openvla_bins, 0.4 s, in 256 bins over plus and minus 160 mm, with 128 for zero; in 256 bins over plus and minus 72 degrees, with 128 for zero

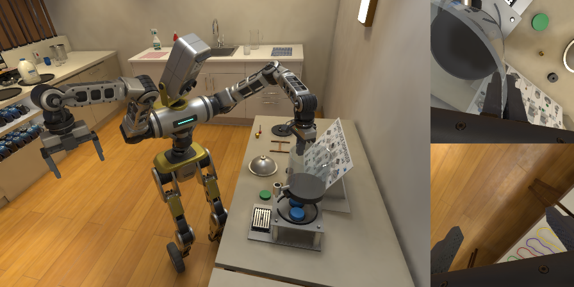R -393 61 737, 8 83 55, 81 -38 45, 110. L 333 32 1000, 7 83 56, -22 -53 82, 4. Base. Camera 941, -8 -83 -55

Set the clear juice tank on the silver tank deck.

128 128 128 128 128 128 255 130 151 125 130 154 145 0 128 128 128
